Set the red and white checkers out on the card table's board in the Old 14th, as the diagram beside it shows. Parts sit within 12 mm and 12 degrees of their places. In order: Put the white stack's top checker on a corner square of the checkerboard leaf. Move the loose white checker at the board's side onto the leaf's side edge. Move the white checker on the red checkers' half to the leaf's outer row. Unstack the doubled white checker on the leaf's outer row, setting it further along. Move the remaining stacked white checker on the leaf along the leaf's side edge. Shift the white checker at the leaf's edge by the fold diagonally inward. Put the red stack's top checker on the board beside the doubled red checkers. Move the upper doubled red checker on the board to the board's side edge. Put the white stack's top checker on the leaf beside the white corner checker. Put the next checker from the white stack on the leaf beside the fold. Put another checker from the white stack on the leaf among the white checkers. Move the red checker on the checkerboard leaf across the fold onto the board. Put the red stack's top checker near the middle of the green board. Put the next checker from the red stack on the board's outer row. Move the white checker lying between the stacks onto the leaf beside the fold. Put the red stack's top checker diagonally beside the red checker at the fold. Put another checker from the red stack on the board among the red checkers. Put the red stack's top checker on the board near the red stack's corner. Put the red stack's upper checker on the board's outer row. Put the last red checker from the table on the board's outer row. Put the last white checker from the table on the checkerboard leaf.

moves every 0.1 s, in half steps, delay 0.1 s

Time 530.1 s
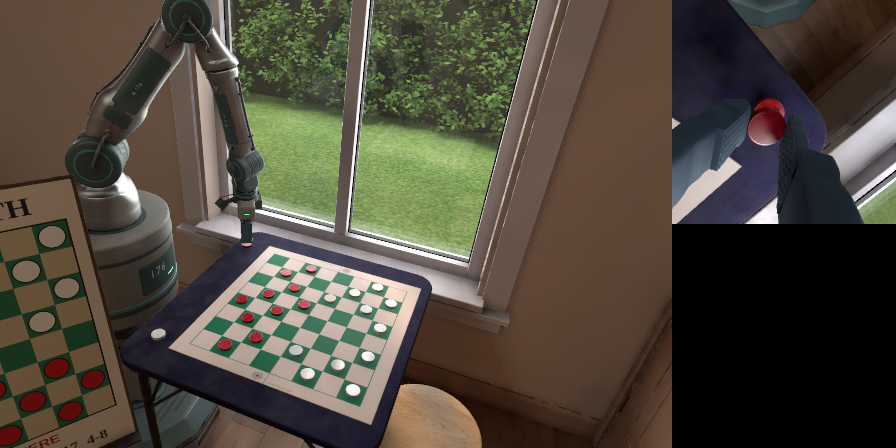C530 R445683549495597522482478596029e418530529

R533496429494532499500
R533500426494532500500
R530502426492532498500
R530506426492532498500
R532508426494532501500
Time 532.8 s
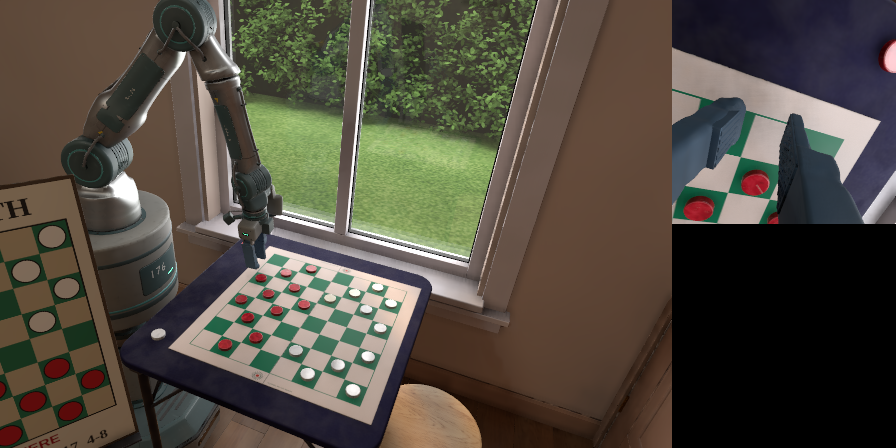C530 R457685522504599515525485596033e421531514

R461498578508464500500
R462498576508464499500
R461502575508464499500
R463504572506466502500
R471508558506472502500
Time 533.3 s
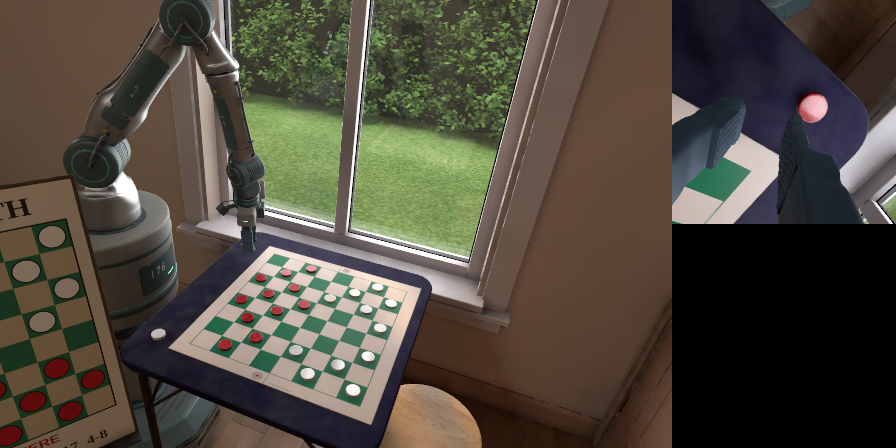C530 R448685542499598520493480598033e420531525

R477510542506478501500
R486506522504488501500
R494500507
hold
hold
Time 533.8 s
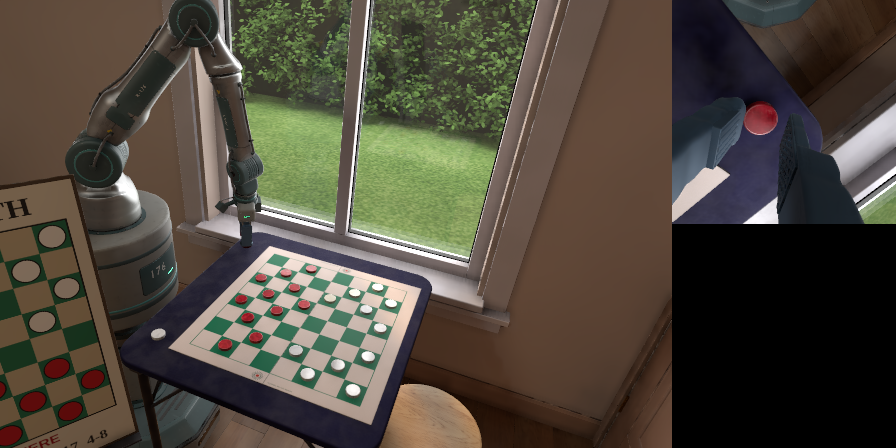C530 R443687552494597522477477595033e421532532

hold
R500512498
R500524498
R500526500
R498516500
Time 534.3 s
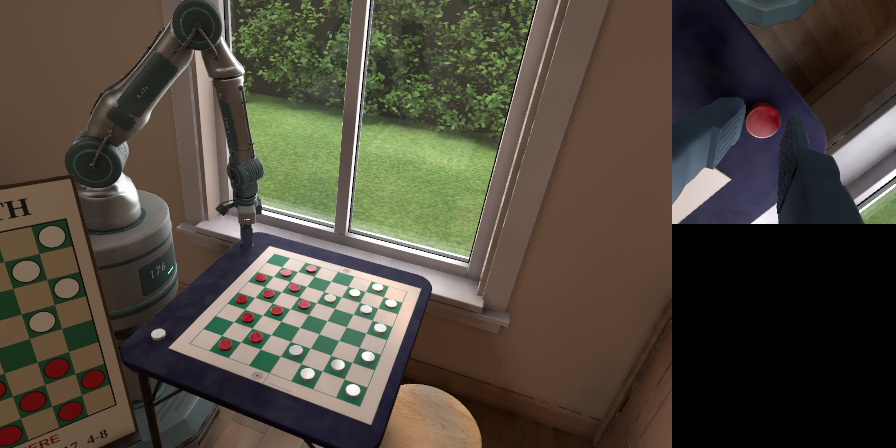C530 R443690552494597522477477595033e424535532

hold
hold
R498502500502500500493
hold
hold
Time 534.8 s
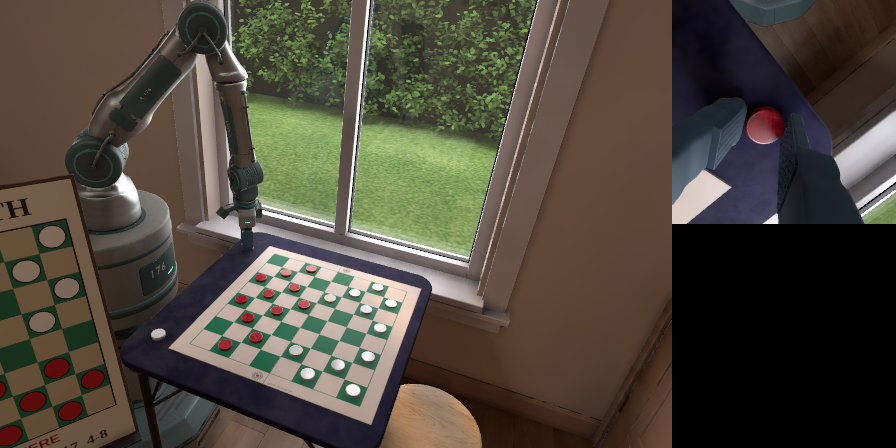C530 R444692552495597522477477595032e425536532

hold
hold
hold
R496490501500500500490
R496468501500500500490
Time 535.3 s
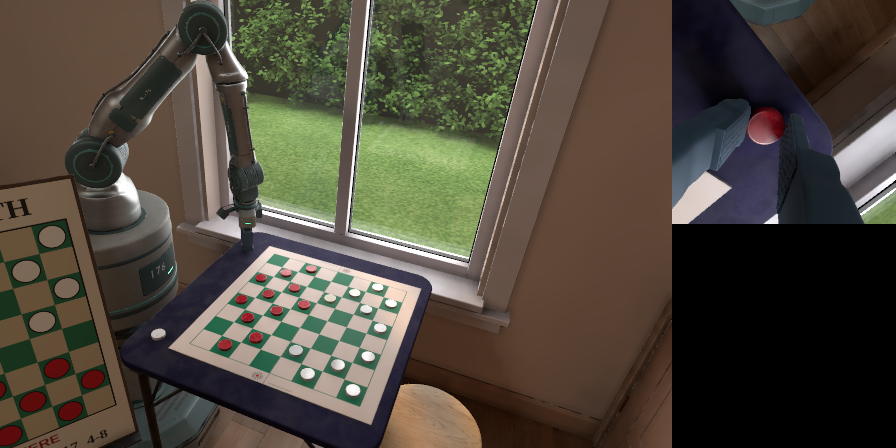C530 R444692552494597523477477595029e426536532

R496462499500500500490
R498476498
hold
R500498500
hold
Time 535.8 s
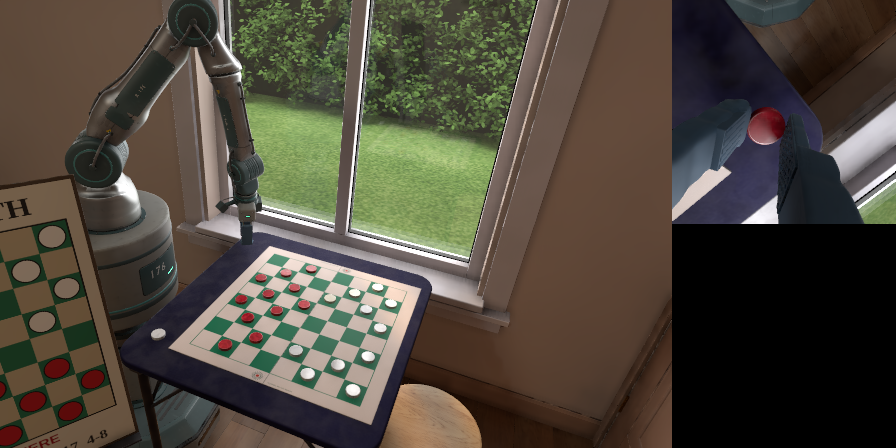C530 R444687552494597523477477595028e421532531

R497494487500502498500
R499490469498508498500
R500486443498516500500
R499488420496522499500
R501492407496526499500
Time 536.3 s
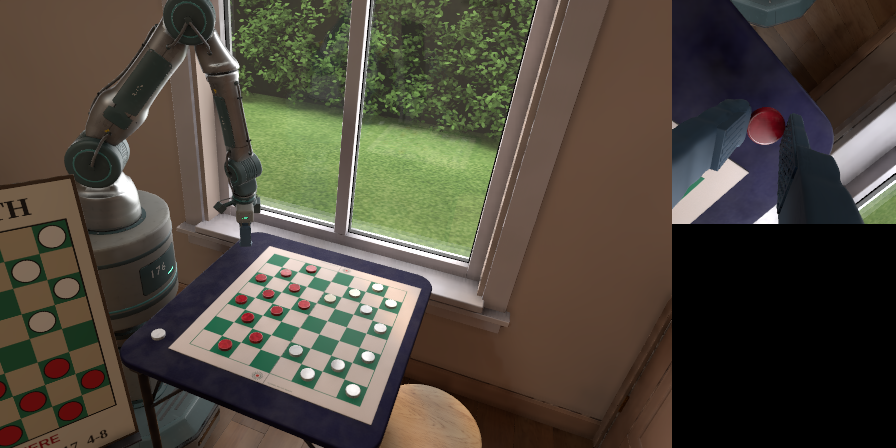C530 R444685546496597522483477596028e420531527

R501494403496526500500
R499496402496526502500
R498498400494526500500
R499498400494528500500
R501500402494528500500
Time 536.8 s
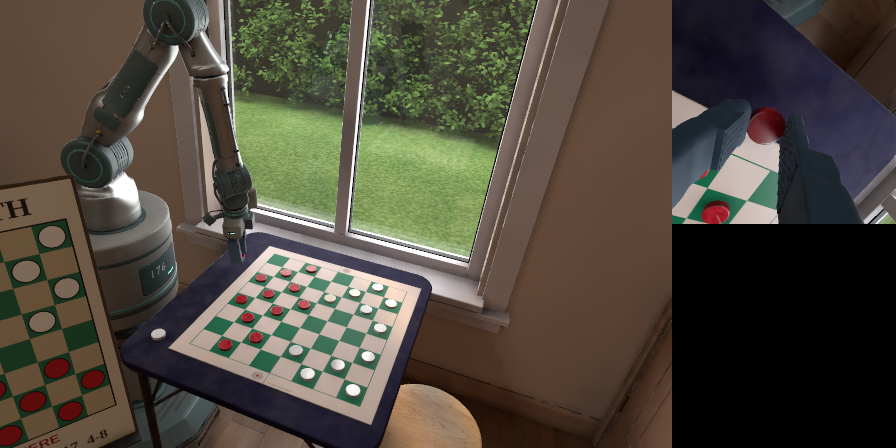C530 R444684520501598520506480598028e417529510

R502500401494528501500
R502502400494526501500
R501502399494526501500
R501504400494528502500
R501506401496528501500
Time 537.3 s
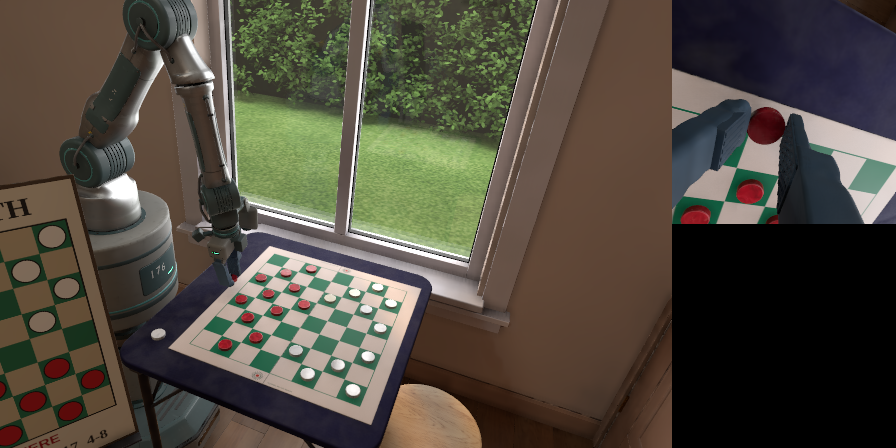C530 R445684494505599516530483594028e414529495

R500508401496526501500
R500512403495526502500
R501516410495526503500
R501518426494522501500
R500522448496516500500
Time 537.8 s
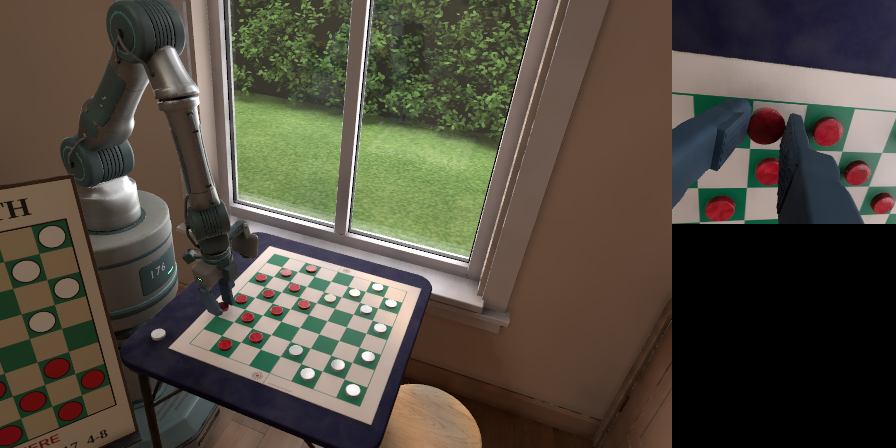C530 R445687469507599513552486584028e413533480

R500520471497510499500
R501514487498504501500
R499506498498500501510
R500502503500500500505
hold
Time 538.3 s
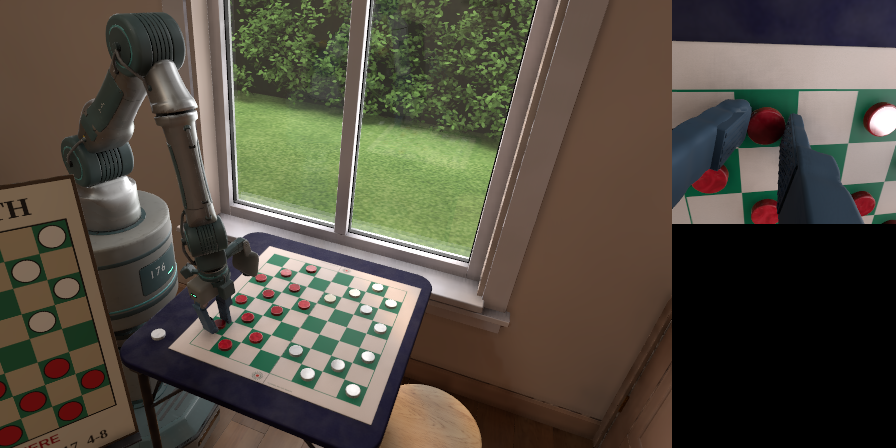C530 R445691460507599510559488580028e414537474

hold
hold
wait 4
R500498503
R499498506
hold
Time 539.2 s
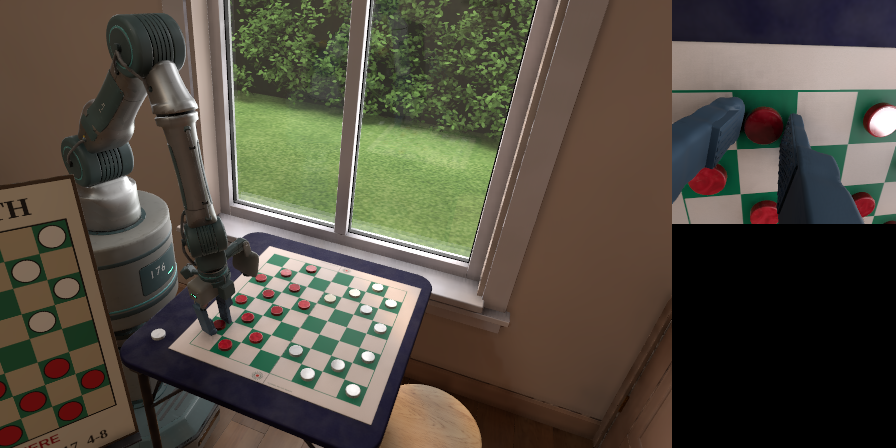C530 R445692461507599510559487580033e414538474

hold
hold
R500480503
R497464502
R471462494502500499500
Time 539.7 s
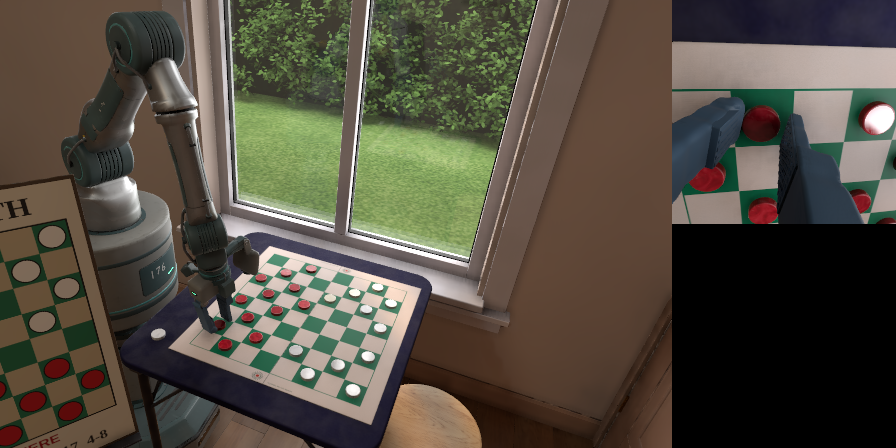C530 R445689461508599511559487580033e414537475

R441474485505500496500
R416484475506500495500
R406492471506500495500
R403500471506500495500
R408506475506500495500
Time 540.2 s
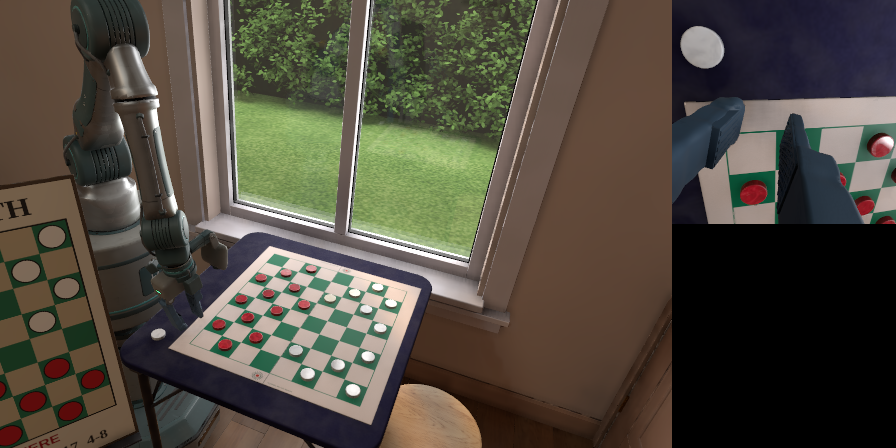C530 R427684455511598515558481579033e401531471

R424512480505500496500
R445514487503500498500
R470510493
hold
hold
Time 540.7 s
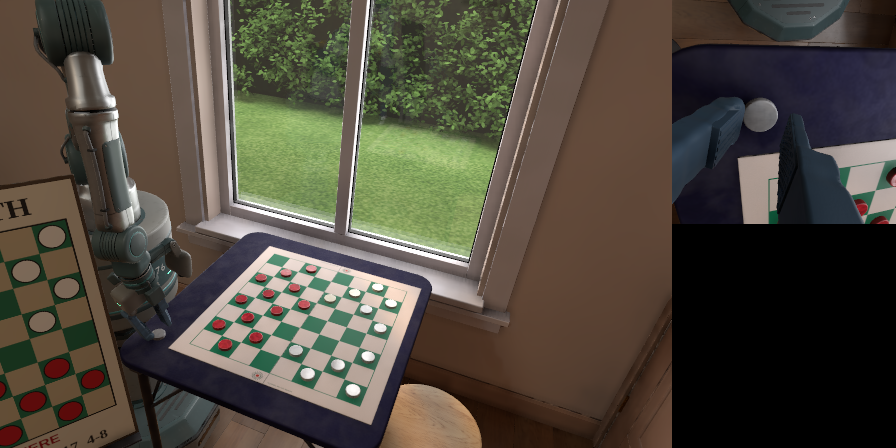C530 R412687451515597519557476578033e391532462

hold
R498512501
R497524500
R497526500
R498516501500500500500
